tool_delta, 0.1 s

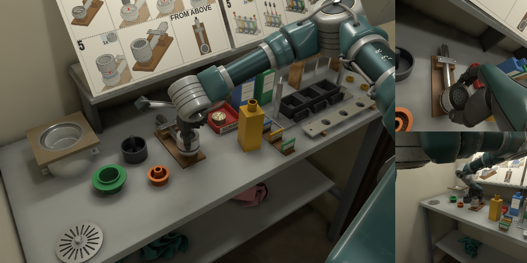R -44 605 678, -1 100 -1, 0 1 100, 52, tips 14 13 124, 24 80 125, 6 80 125, -10 40 61, -21 40 55. Camera 680, -2 66 76, 100 3 0

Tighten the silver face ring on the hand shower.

R501500501500499559485t503521497i499490499m500490498r500500498l500500499
